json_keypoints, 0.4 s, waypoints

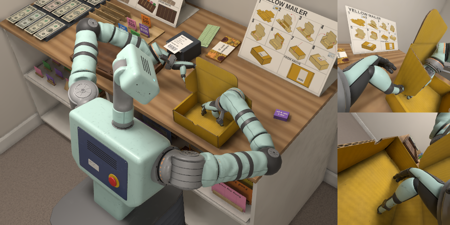R 498 -6 813, 10 2 -99, 2 100 2, 80, tips 13 -7 104, 18 86 105, 4 85 105. L 536 109 919, -30 -80 -52, -94 33 2, 44, tips 10 -12 104, 18 -69 105, 3 -69 105. Base. Camera -508 -832 2230, 47 50 -72, 67 -74 -8
{"right": {"points": [486.1, -8.5, 932.5, 497.0, -56.0, 812.0, 499.0, 44.0, 814.3], "thumb": [12.6, -7.4, 104.2], "index": [17.9, 85.6, 105.1], "middle": [3.6, 85.0, 105.3]}, "left": {"points": [571.1, 204.9, 981.9, 505.6, 119.4, 920.0, 565.8, 98.1, 918.7], "thumb": [10.2, -12.2, 104.1], "index": [17.8, -68.6, 105.3], "middle": [3.5, -68.7, 105.4]}, "base": [0.0, 0.0, 0.000]}

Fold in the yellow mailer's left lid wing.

{"right": {"points": [485.9, -7.3, 923.6, 496.7, -56.9, 804.2, 498.3, 41.9, 804.2], "thumb": [15.3, -4.8, 105.2], "index": [18.2, 86.0, 105.4], "middle": [4.5, 86.4, 106.7]}, "left": {"points": [569.0, 167.0, 980.5, 509.2, 79.4, 918.9, 557.0, 62.3, 917.7], "thumb": [12.9, -20.8, 103.6], "index": [17.9, -63.6, 104.8], "middle": [3.5, -67.0, 105.4]}, "base": [0.1, -0.1, 0.000]}
